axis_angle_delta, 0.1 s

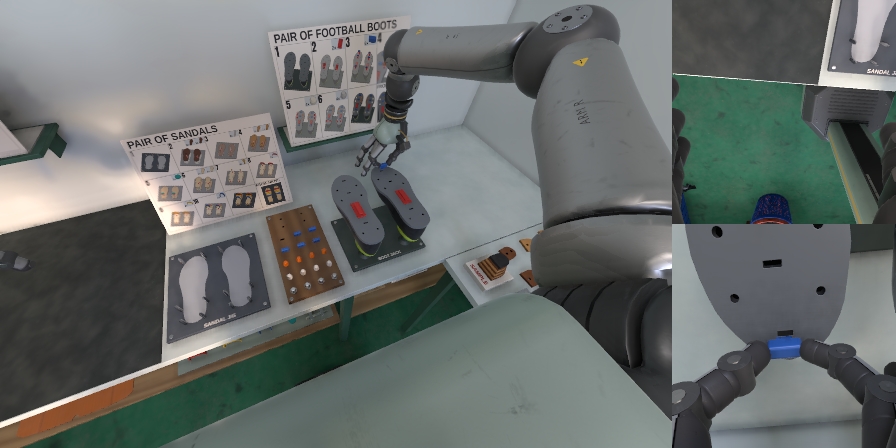R 643 -384 161, 1 3 -100, 1 100 3, 18, tips 0 -18 144, 23 78 145, 0 18 146, -23 78 145. L 453 424 333, 0 0 -100, 0 -100 0, 126, tips 0 76 145, 23 -74 147, 0 -74 147, -23 -74 147. Base. Head -21 53. Camera 124 -26 661, 56 -22 -80, -36 -93 0

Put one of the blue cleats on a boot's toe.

right position: 0.0 0.0 -0.3; gripper: 0.3; thumb: 0.0 1.6 -0.7; index: 0.0 0.0 0.0; middle: 0.0 -2.5 -1.2; ring: 0.0 0.0 0.0
left position: 0.0 0.0 0.0; rotation: 0.66 0.75 0.03 0.1
base: 0.0 0.0 0.0
